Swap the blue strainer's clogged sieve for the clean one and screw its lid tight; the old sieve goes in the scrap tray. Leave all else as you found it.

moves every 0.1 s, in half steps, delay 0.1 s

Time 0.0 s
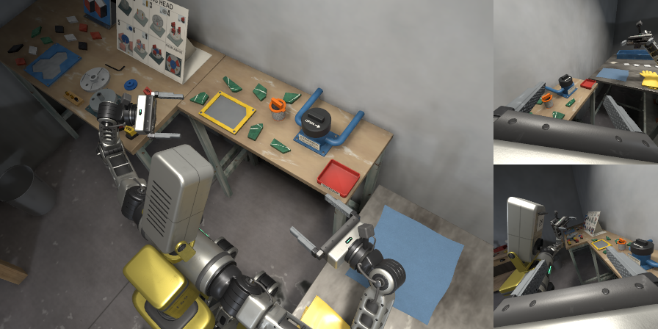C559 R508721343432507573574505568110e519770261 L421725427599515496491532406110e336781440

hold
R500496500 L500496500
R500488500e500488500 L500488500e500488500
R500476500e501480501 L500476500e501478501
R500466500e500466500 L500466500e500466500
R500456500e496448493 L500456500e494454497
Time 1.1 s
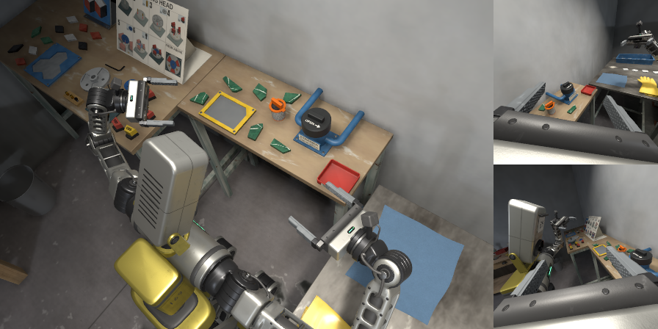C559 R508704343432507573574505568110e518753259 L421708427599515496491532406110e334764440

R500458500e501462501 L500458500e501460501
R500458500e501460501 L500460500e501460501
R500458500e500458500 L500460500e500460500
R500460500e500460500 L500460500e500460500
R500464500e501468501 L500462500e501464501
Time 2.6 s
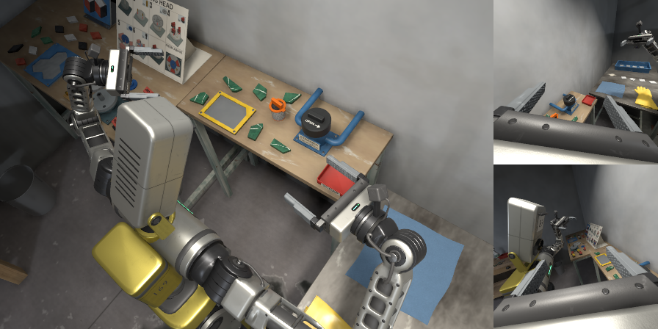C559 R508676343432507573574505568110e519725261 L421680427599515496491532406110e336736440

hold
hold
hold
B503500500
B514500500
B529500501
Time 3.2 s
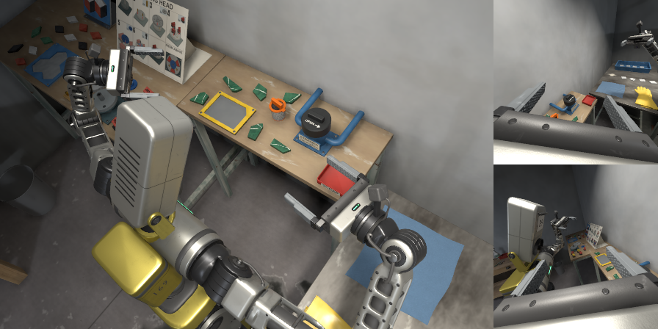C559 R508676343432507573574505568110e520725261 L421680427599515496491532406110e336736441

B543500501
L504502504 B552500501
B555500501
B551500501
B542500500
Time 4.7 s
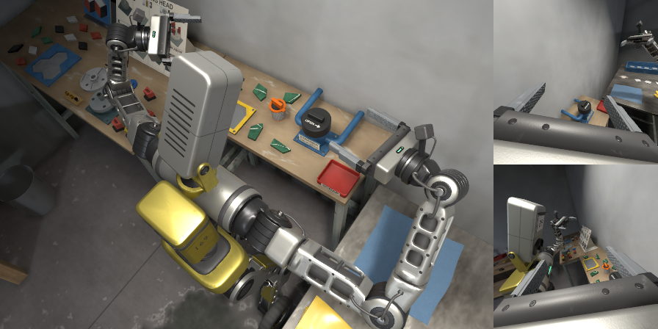C559 R532677371432507573573506568110e544725289 L445680454599516496491532406110e360736468

R501558534476504527500 L530550518485492513500
R499570541470504535495 L531554519483492514496
R495572543465502539500 L534562522482490519500
R492568543461502540496 L537568525481488520500
R489562540460500539500 L533562523485488519500
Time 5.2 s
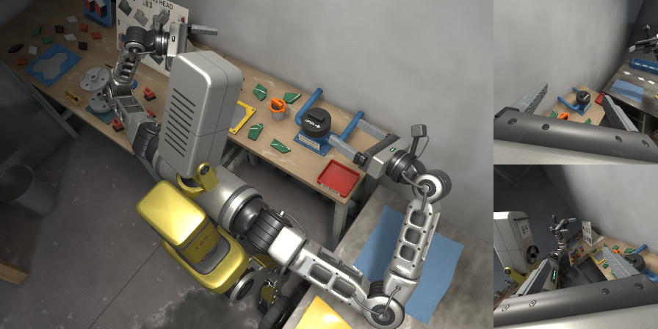C559 R531694381432506573567545559094e545737292 L454696460595530500496515401102e358737466

R488554538460500536497 L530556521488490516496
R485544536462500530500e498450484 L526546516489492514500
R488538533465500528500e501450490 L522542515492492514500
R488536530465498528496e512492514 L523544517493490513497
R486536534459498528500e523526539 L530554521492490517500
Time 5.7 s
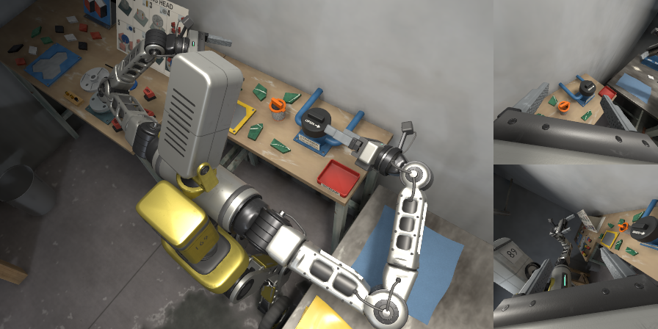C559 R527707391429510570547581536087e544730290 L461710465590544505503504400095e356732466

R484538540455498526497e526536550 L536562523490488521497e546512527
R482538541452500526500 L533562523492488520500e543512522
R481536540448500525497 L530560521493488519497
R480536541447500524500 L532562522495486520500
R484536543447502521500 L534564525496486521500
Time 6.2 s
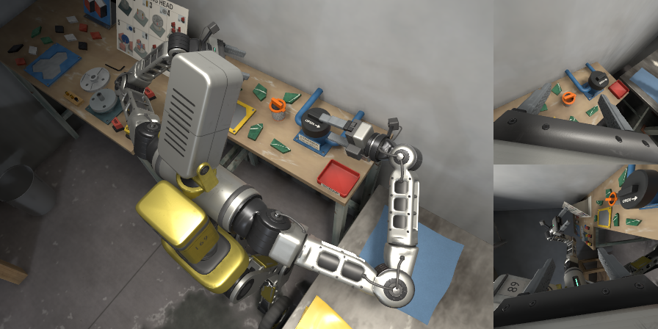C559 R522717402424522561524597495081e550737303 L470726471579560510514498401089e368736472

R485534541445504517500 L532562525498488520500
R485532541444504512495 L527554521499488518496
R485532541444506510500 L523544517500490514500
R488534541445510505500 L519532512500492511500
R491534541443512501500 L507516507
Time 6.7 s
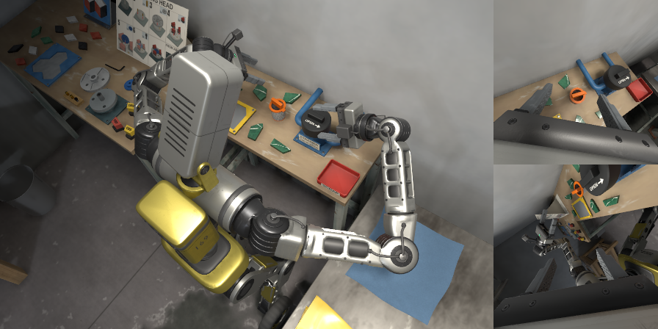C559 R518727413423541548511583445076e556737321 L478741477567573517525500403085e381740476

R494532541445514497495 L501504501
R494530541446516493500
R495532540447520491500
R498532540450524488500
R501530540453526482496
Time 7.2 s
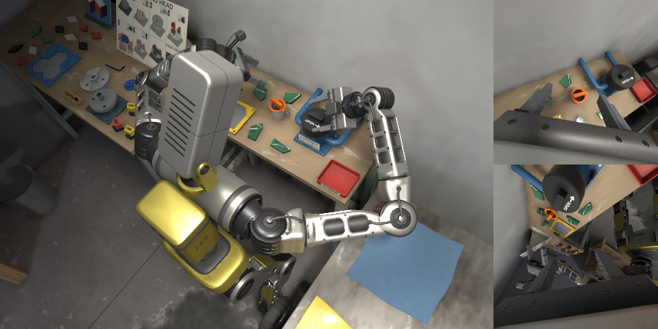C559 R516736425432566531502544410071e557730340 L479742478565574518526500403085e382741476

R502530538454528478500
R504530540457530475500
R505528538461532474500
R506528537467536471496
R509526537471538467500
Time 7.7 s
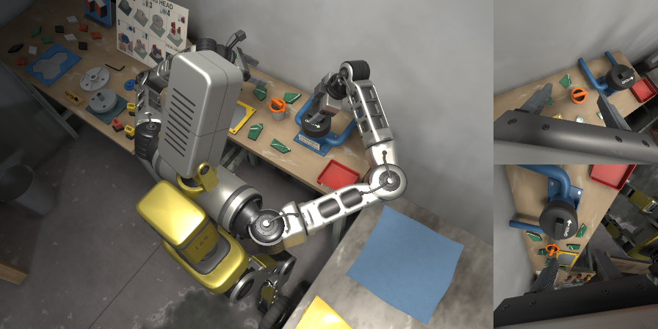C559 R517744435456589515480507402063e554720358 L479742478565574518526500403085e382741476

R509524537475538465500
R509524537478538465500
R509522534481538465497
R509518528484534468500
R505514521487526476500
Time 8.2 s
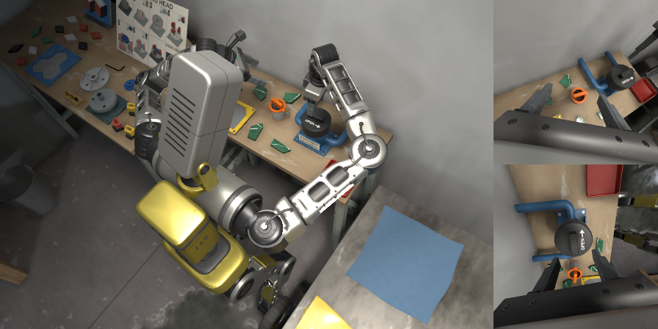C559 R520750445491600504447499415060e545710373 L479742478565574518526500403085e382741476

R503506511493514487500
hold
R501500499
hold
hold
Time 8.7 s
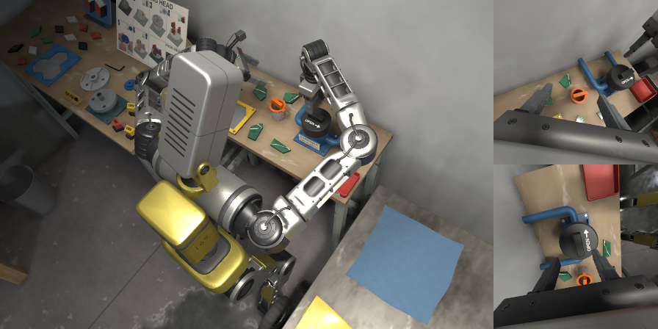C559 R520752447500600500439500420060e540708379 L479742478565574518526500403085e382741476

hold
R499500499
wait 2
R500516494500500500495
R501530490500502500487
R503544489
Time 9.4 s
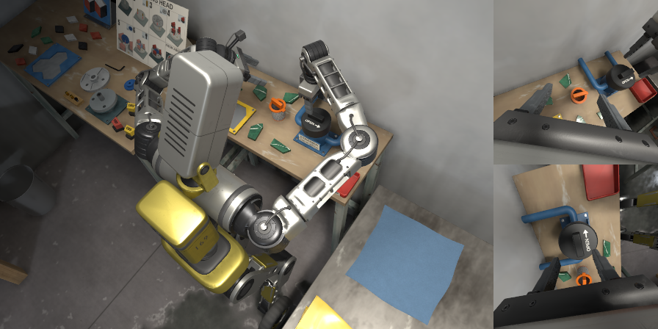C559 R520753447500600500440500420060e541709378 L478742478565574518526500403085e382741476

R501552490500502500484
R501546493
R500532497
R499518499
R500508500
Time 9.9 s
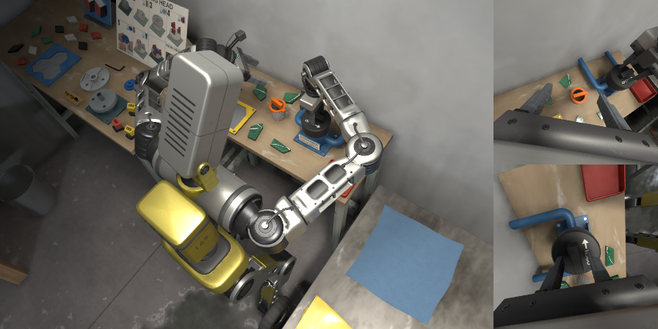C559 R521765444500600500438500421044e544714376 L479742478565574518526500403085e382741476

hold
hold
R500500500500500500460
R500500500500500500460
R500500500501500501473
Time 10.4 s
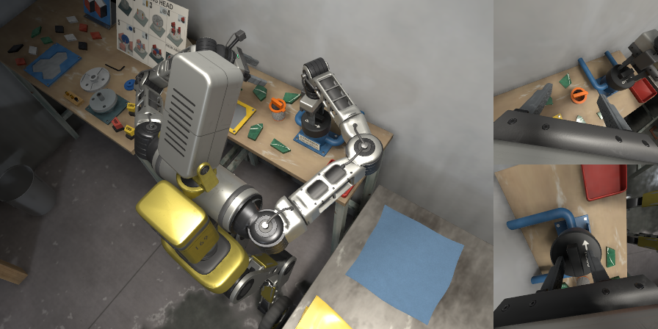C559 R521766444500600500438500421026e544715376 L479742478565574518526500403085e382741476

hold
hold
hold
R500500500500450500500
R500500500501400499500
R501500501501382499500
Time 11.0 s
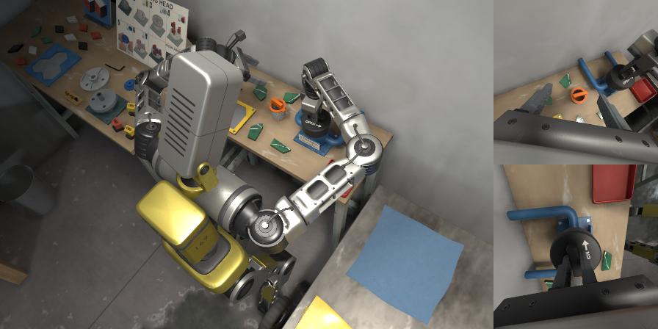C559 R520766444500600500460500408017e544715376 L479742478565574518526500403085e382741476

R501500501500380500500
R501500501500380500500
R501500501500382500500
R501500501500382500500
R501500501500382500500
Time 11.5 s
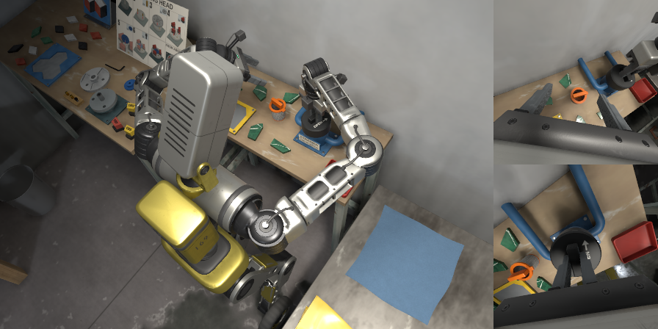C559 R521765444500600500566500424017e544717376 L479742477565574518526500403085e382741476

R501500501500382500500
R501500501500382500500
R500500503500382500500
R500500503500382500500
R500500503500382500500
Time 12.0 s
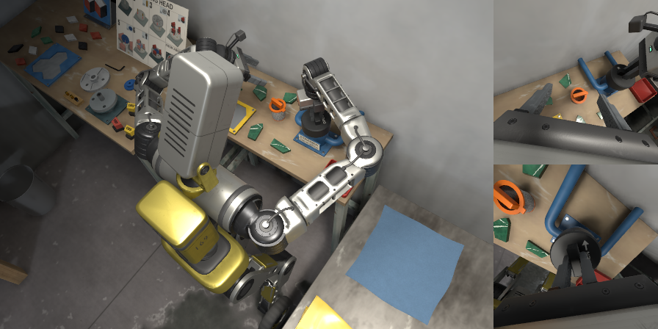C559 R521765444500600500597500526017e544718376 L479742477565574518526500403085e382741476

R500500503500382500500
R499500501500382500500
R499500501500382500500
R499500501500382500500
R499500501500390500528
